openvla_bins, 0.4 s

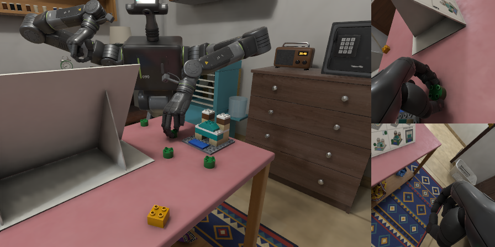R -410 -241 850, 0 93 37, -53 31 -79, 0, tips 18 40 105, 19 54 107, 6 44 65, -10 42 58, -22 41 52. L -44 27 749, 0 93 36, 50 -31 81, 27, tips 15 -25 125, 24 -67 126, 6 -67 126, -10 -40 66, -22 -39 59. Base. Camera 317, 0 -93 -36

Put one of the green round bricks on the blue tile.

128 128 128 128 128 128 0 129 135 125 130 122 125 128 128 125 127 129 126 128 129 127 128 128 128 128 128 128 25 130 105 121 127 135 125 128 140 124 128 128 125 129 128 126 128 128 128
